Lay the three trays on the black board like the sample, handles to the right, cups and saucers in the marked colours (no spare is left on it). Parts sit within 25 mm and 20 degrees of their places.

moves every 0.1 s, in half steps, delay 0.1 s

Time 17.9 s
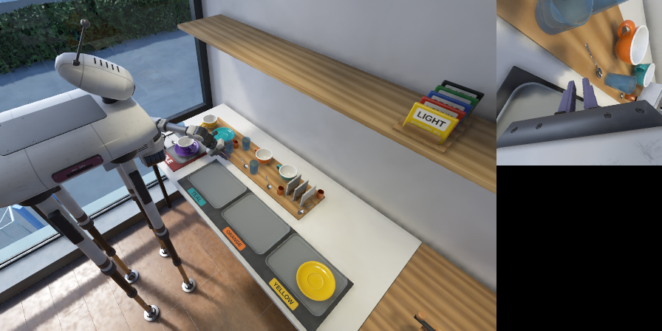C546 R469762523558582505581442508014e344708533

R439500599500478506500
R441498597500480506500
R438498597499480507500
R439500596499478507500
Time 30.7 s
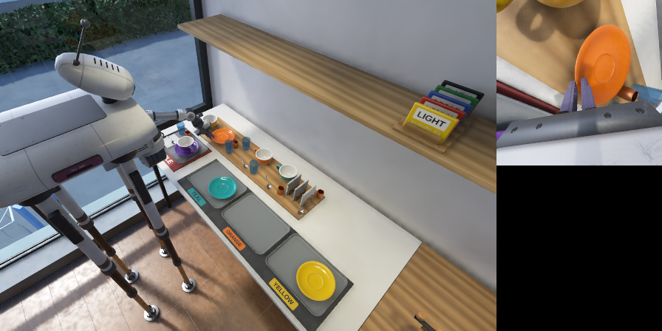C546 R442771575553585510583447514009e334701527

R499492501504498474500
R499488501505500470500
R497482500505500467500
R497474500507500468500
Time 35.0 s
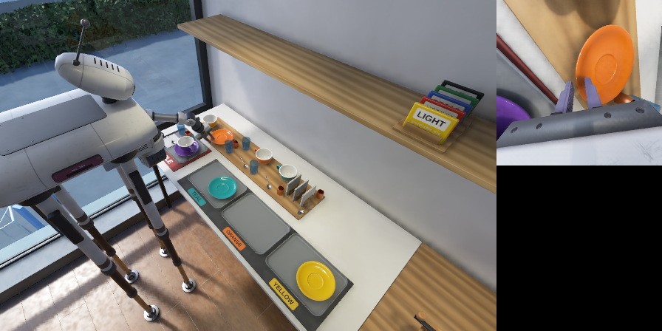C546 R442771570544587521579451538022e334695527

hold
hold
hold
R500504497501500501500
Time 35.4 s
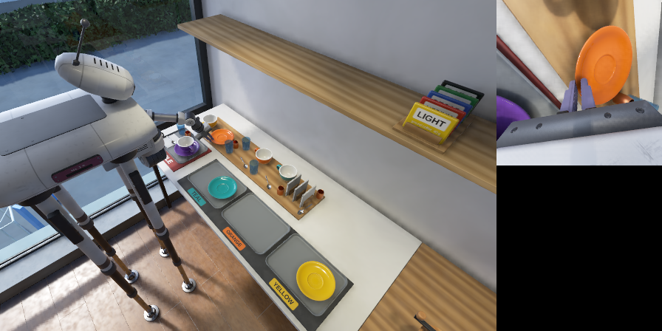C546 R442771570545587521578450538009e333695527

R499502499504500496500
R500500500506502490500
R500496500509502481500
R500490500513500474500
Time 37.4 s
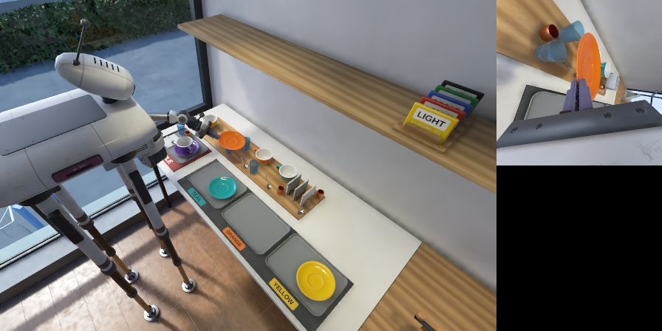C546 R461736529580559493559419495003e324690518

R546518399501528499500
R546518399499528499500e557502550
R545518401499526499500e567504551
R545518401499526499500e577510552
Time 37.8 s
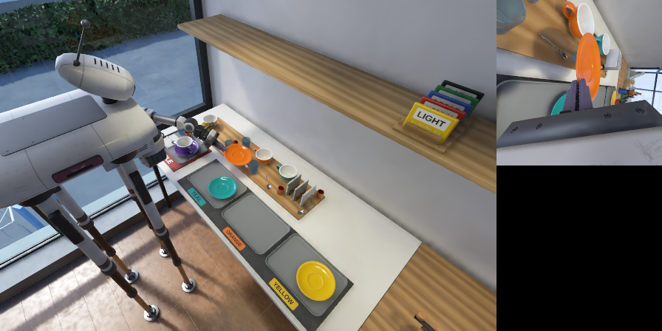C546 R471740508577559476557419483003e335690528

R545516401500528497500e585514551
R543516400499528499500e592524550
R543518400499526499500
R545518401500526500500
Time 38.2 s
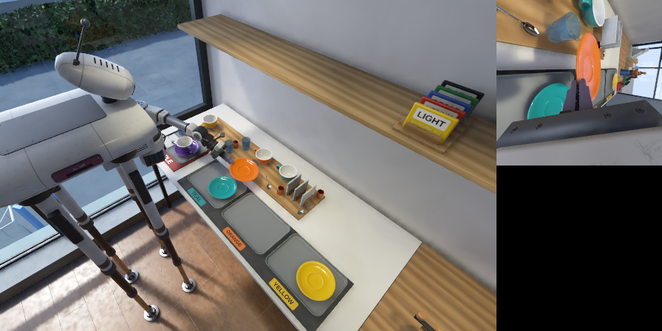C546 R481744486571559461552419472003e354692540

R544516402500526500500
R544516402499526499500
R544516402499526499500
R544516402499526499500
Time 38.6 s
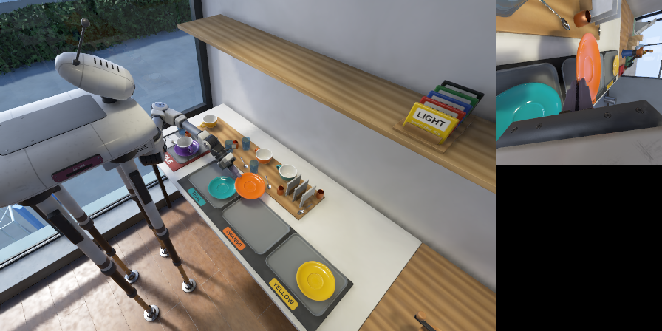C546 R492749462560559446545419461003e385701548

R544518402499526499500
R544520402499526499500
R544522405499526499500
R542526407499526499500
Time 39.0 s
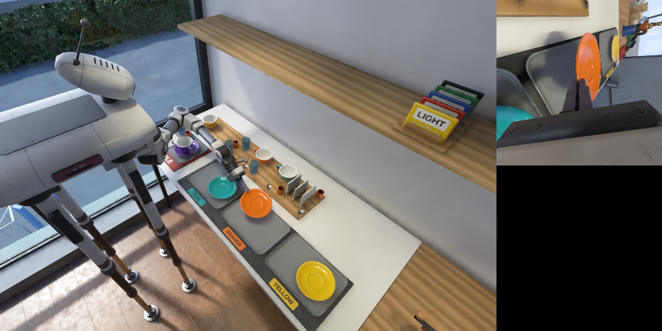C546 R502754441548559435536419453003e413706545

R541534411499526499500
R539544420499524499500
R526554446499518499500
R513558474499512499500
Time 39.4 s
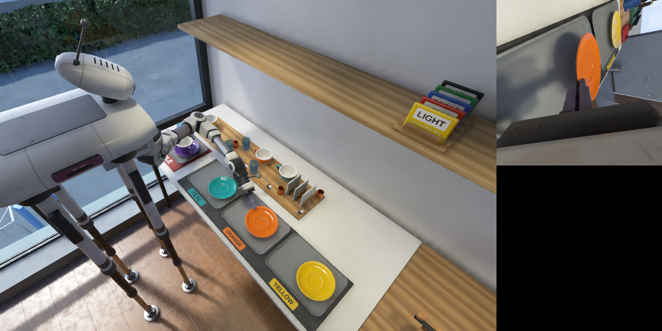C546 R509764424536559428527419447003e433711536

R505548494
R501534501
R500522503
hold
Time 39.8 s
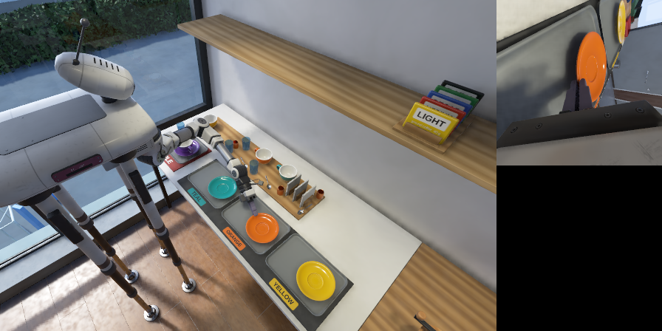C546 R510770423535557426525418449004e433716535

hold
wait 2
R500500500500500500500
hold
hold
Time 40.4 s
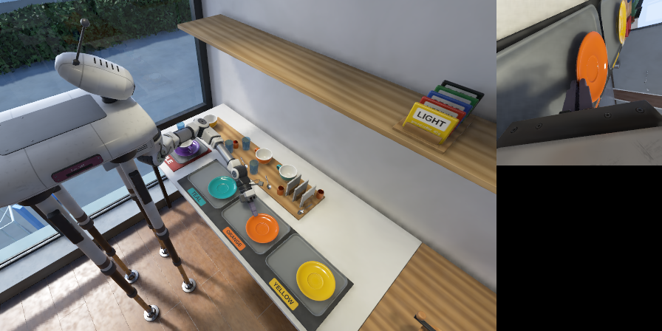C546 R510771422535556425525417450004e433718535

hold
R500500500500500500500
hold
hold
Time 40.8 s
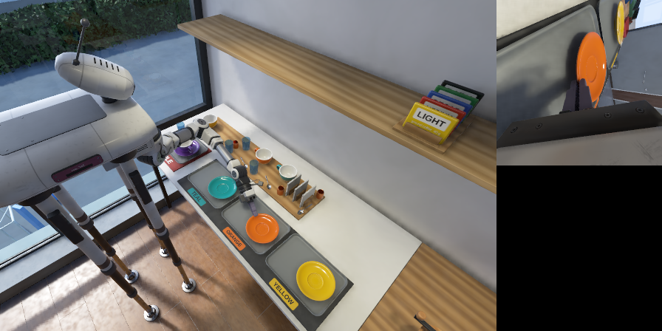C546 R510770422535555424525417451004e432718535

hold
R500502500501500501511
hold
hold
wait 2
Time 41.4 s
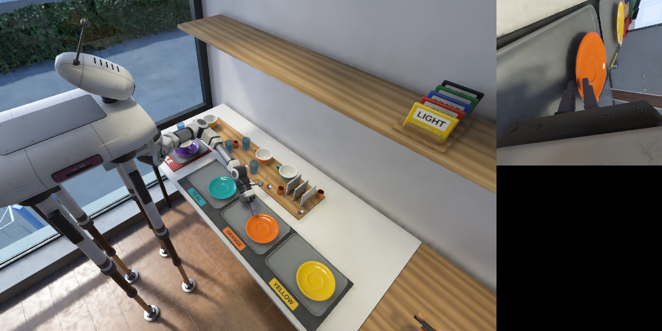C546 R510771422535555425525417451015e433718535

hold
R499498504503500500500
R494488519507498501500
R489472533509492502500
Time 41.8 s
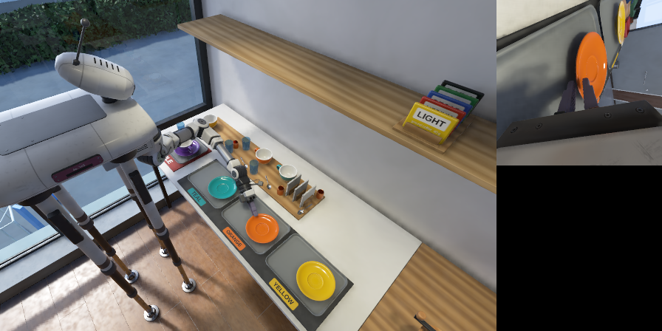C546 R509770424535558426526418448015e432715536

R488458540507484504500
R490452539506480505500
R491460535506480505500
R492470530506482502500
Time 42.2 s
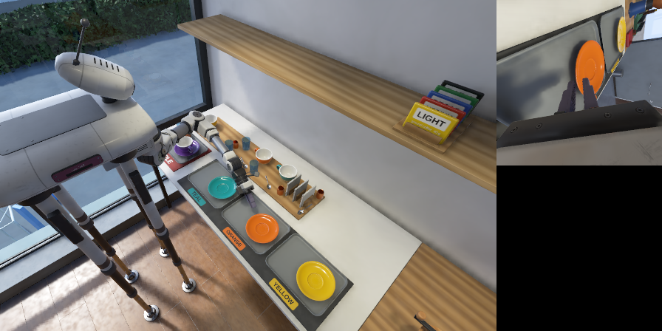C546 R507760432543562435535422448015e426708540

R495486517
hold
R500502500
R500500500
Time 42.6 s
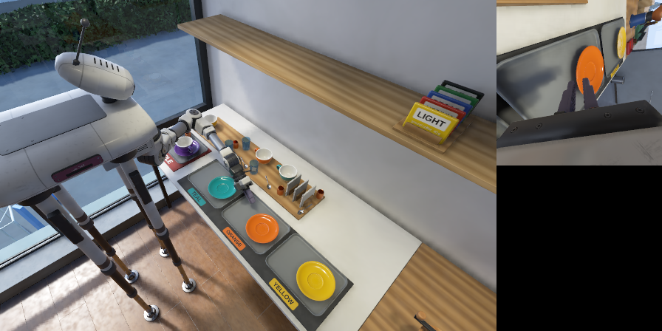C546 R507758435545563437538423449015e424707541

R498496506501496501540
R490486529504486504540
R482478556506476505540
R474480581509468508540
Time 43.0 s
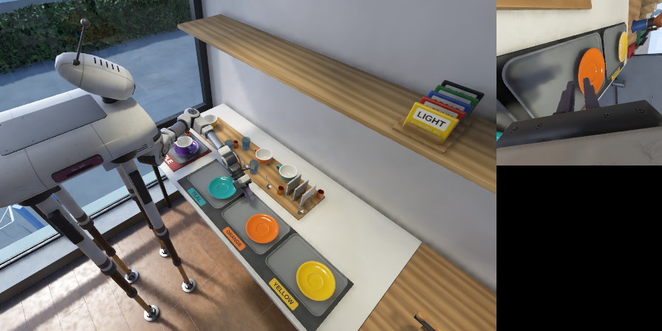C546 R505757439548566442543425450025e422706542

R468488597509462511540
R465494606509460511540
R464496607509460511540
R463498606509460514535
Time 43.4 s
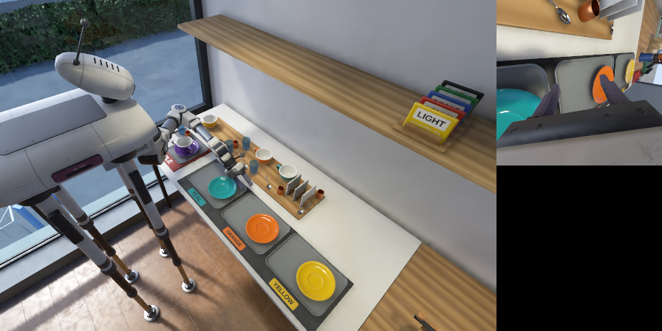C546 R497754463558573464563432462089e399702548

R461500607508460515500
R461500607507460514500
R463500609505458512500
R461502607504458514500
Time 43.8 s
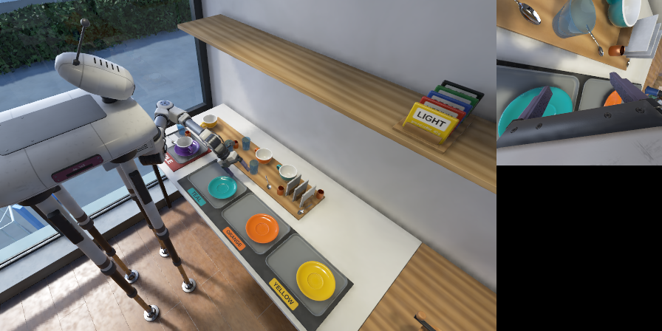C546 R489753486558580486578441481110e382696548

R460502606502460515500
R460500606501460517500
R460498606501460517500
R460500606500460516500e455480487
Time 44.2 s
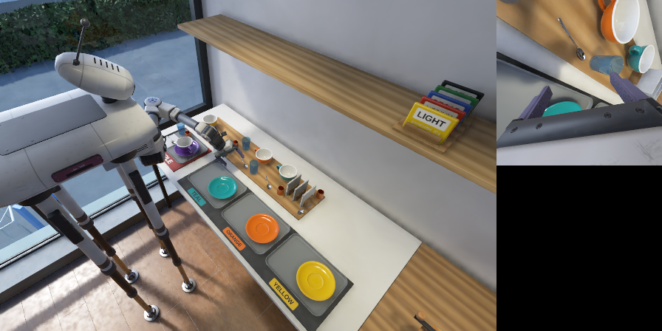C546 R480753509549587503587451506110e369690545

R458500605498458514500
R458500605498458514500
R458498605498460514500
R458500602495460514500
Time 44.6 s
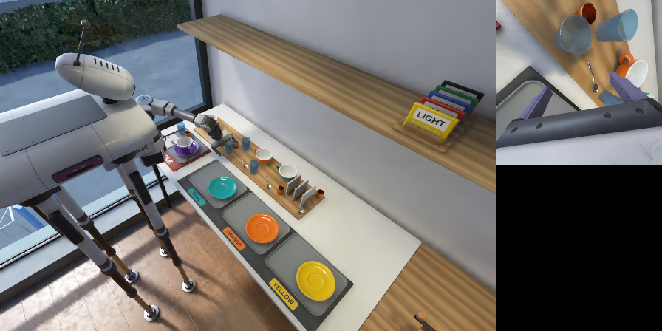C546 R472753529538591514586459530110e363687543

R458500602494458513500
R458498602494458513500
R457498600492460512500
R458498599492460512500
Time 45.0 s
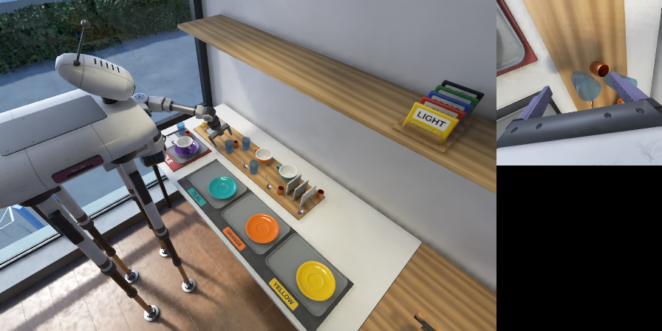C546 R461753554522596519574471561110e358683541

R459498600491460510500
R459498600491460510500
R458500599489460509500
R459500597488460508500
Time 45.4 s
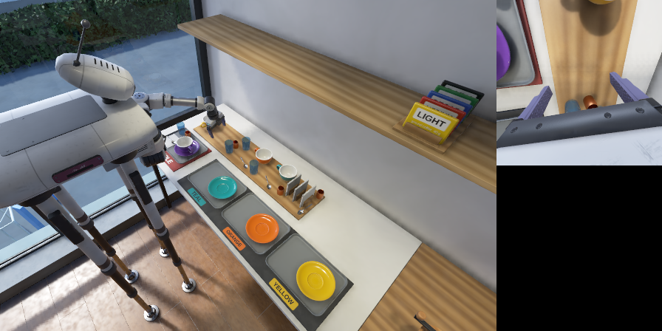C546 R452753576509598516554481582110e360681542

R459500597488458508500
R458498596488458508500
R459498595488460505500
R460498593489462504500
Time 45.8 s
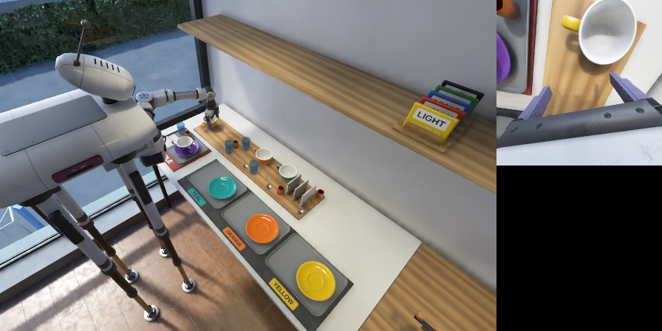C546 R442752597501600508526493596110e366683544

R466498587489464504500
R472500571490470502500
R479500554494478500500
R488500529497488500500
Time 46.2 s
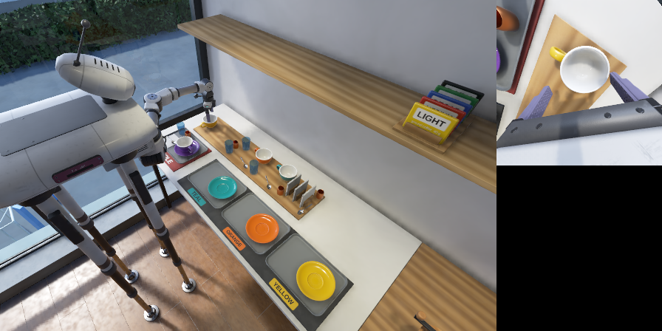C546 R436752612498600500504500600110e375686546

hold
hold
hold
hold
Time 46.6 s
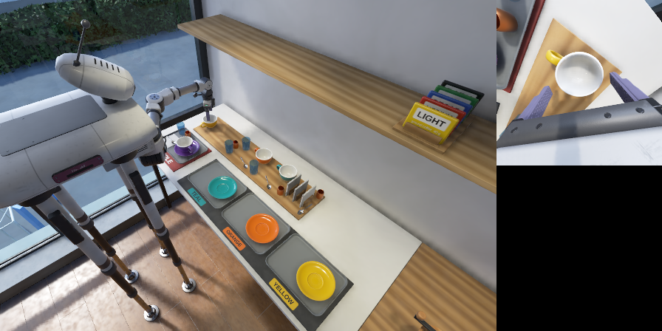C546 R435752613498600499502501600110e376686547

R500530500501502501500
R499556499
R500562500
R500546500
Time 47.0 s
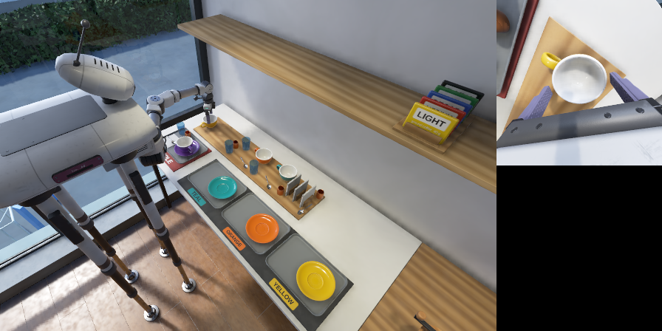C546 R435761613497600500503500600110e376690547

R500526500
hold
hold
hold
R500500500500502500484
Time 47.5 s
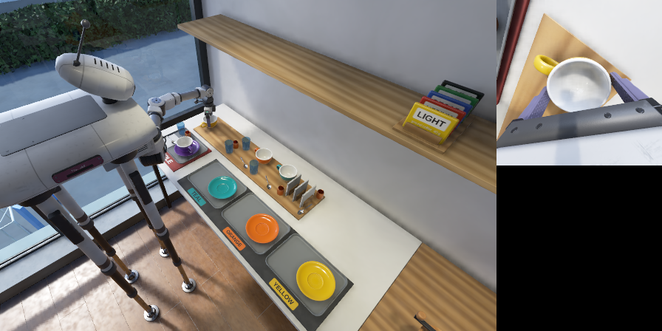C546 R435764613498600500503500600110e376692547

hold
hold
hold
hold
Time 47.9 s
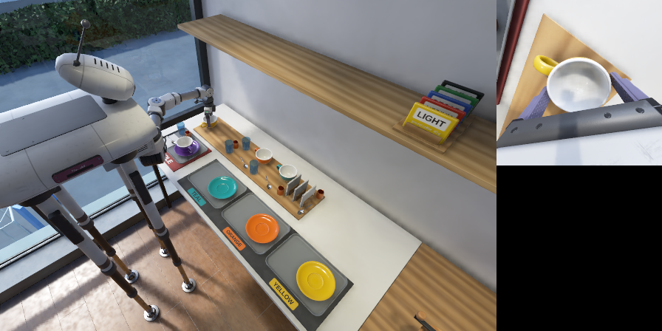C546 R435764613498600500504500600107e376692547

hold
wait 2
R500482497500496500490
R504450493500490500500
R509422478500484500500
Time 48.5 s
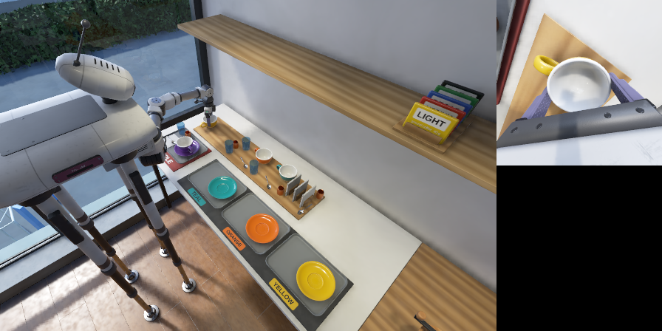C546 R435762613498600500502500600101e375690547

R520412453500480500500
R530422433500478500500
R536440417500478500500e474464490
R541458405500476500500
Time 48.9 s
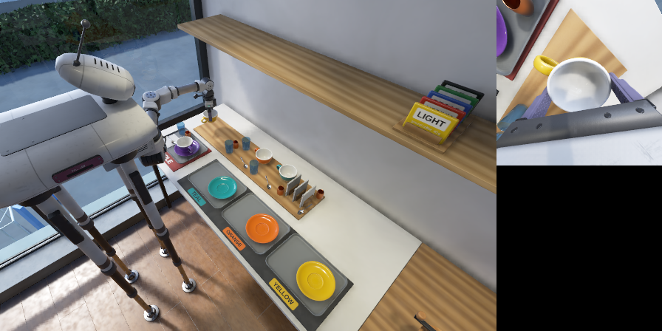C546 R440745602498600501486499599101e370680545

R543472400499476501500
R545484398499476501500
R545492398500476500500
R545496398499476499500
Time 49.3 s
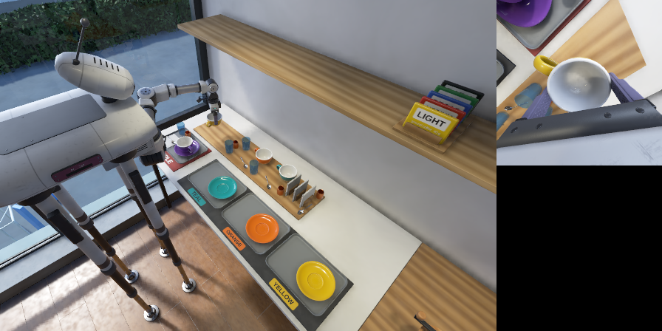C546 R448740583497600501471498596101e368675543

R545498398499478499500
R545500398500478500500
R545498398500476500500
R545498398499476499500
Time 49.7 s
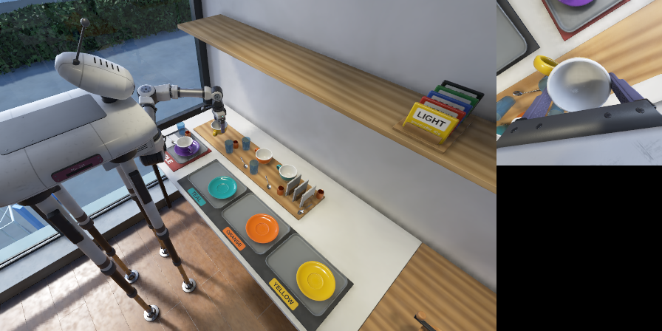C546 R459740559498600501453498588101e372670543

R545498398499476499500
R545498398500476500500
R545498398500476500500
R545498398500476500500
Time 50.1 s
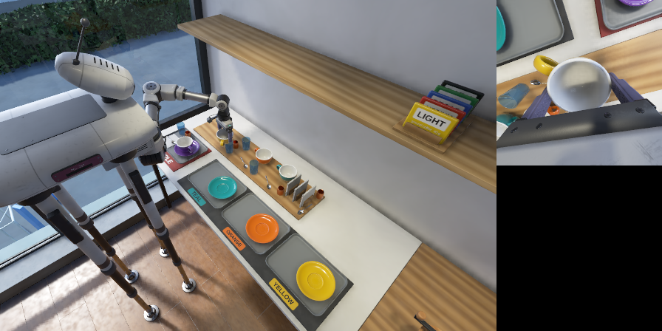C546 R469740537498600501438498578101e382666544

R545498398500478500500e564492500
R543500400499478499500
R543500400499476499500
R542498398500476500500e581516499
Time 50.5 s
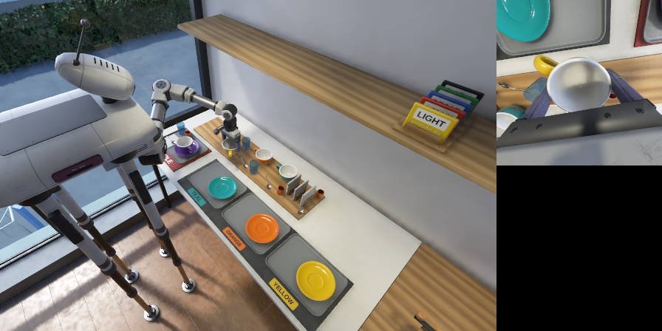C546 R478740518499600501427499568101e393665544

R545498398500476500500e586524496
R543498400499476499500e590508483
R543498400499476499500
R545498398500476500500
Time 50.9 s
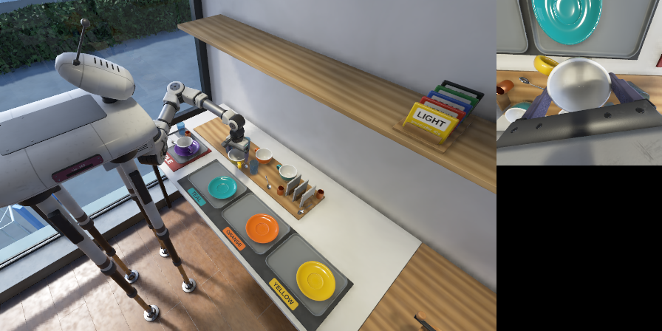C546 R489740493499600501414499552101e417666540

R545498398500476500500
R543498400500476500500
R542498398499476499500
R545500398499476499500
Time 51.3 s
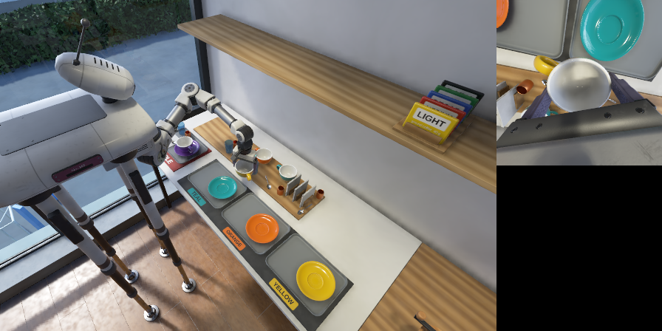C546 R499740471499600501406499535101e437664530

R545504398500478500500e587508438
R543508400500478500500
R543514400499476499500
R539524411499478499500
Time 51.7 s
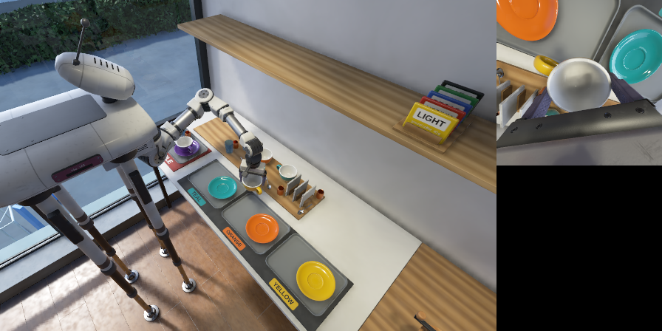C546 R508741452499600501402499521101e451665520

R528538432500482500500
R517536459500486500500
R507516483
R503500497
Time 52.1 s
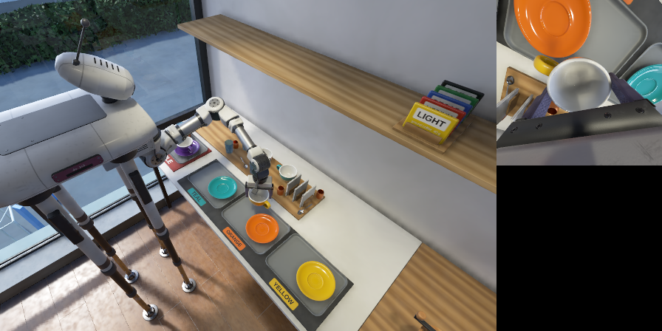C546 R514749436499600501400499506101e463669507

hold
hold
hold
hold
B500498500
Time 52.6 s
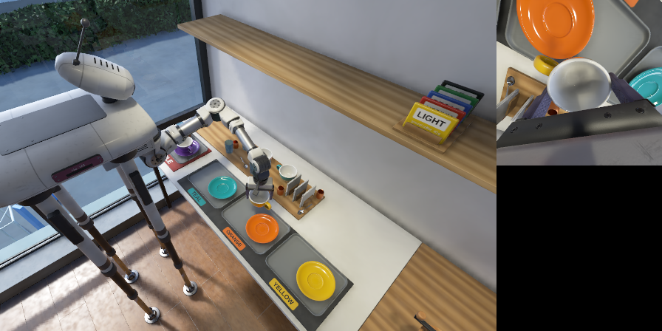C546 R514749436500600501400500506101e463669508

B499494500
B498490500
B498486500
B497482500
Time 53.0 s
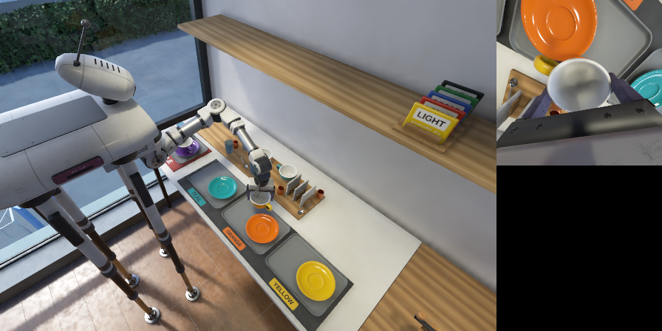C546 R516749434500600501400500506101e464669506

B496479500
B496475500
B496472500
B495469500
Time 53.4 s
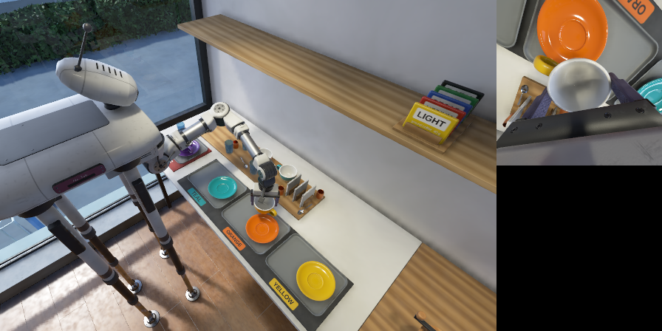C546 R522749424500600501400500506101e471669495

B494466500
B494464500
B494461500
B493459499
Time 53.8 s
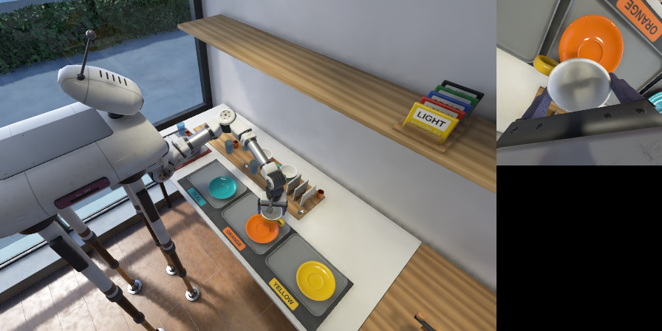C546 R530749410500600501400500506101e479669482

B493458499
B493457500
B493456500
B493456500
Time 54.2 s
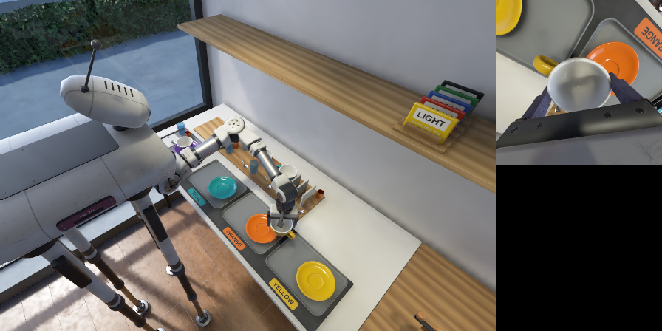C546 R540749394500600501400500506101e489669465

B493456500
B493456500
B493456500
B493457500
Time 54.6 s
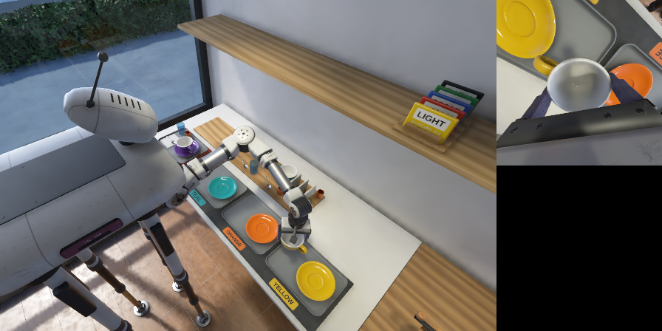C546 R549749379500600501400500506101e497669453

B493459500
B493461500
B494463500
B495466500
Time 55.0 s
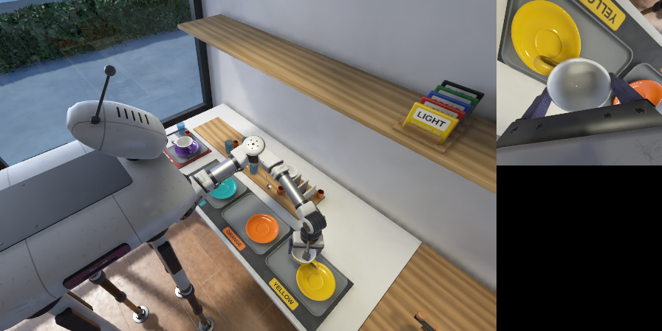C546 R560749362500600501400500506101e508669434

B495468499
B495471499
B495474500
B496478500
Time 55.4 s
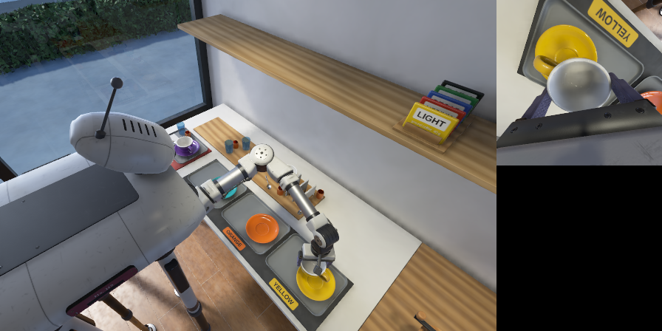C546 R566749351500600501400500506101e515669423

B497482500
B498485500
B499489500
B499493500
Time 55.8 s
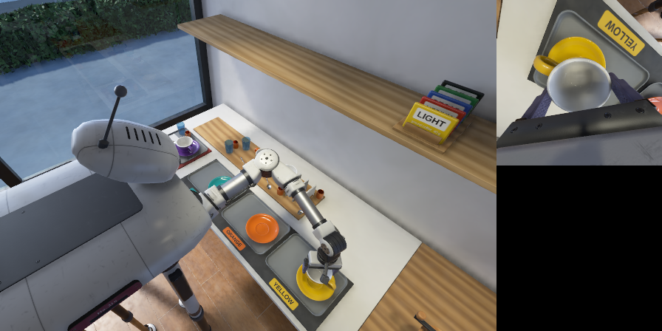C546 R570749346500600501400500506101e518669418

hold
hold
hold
hold
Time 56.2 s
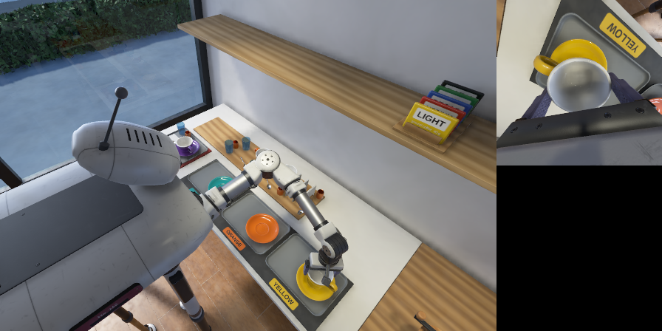C546 R570749345500600501400500506101e519669416

hold
R502522504
R506544508
R506554508
R503548503
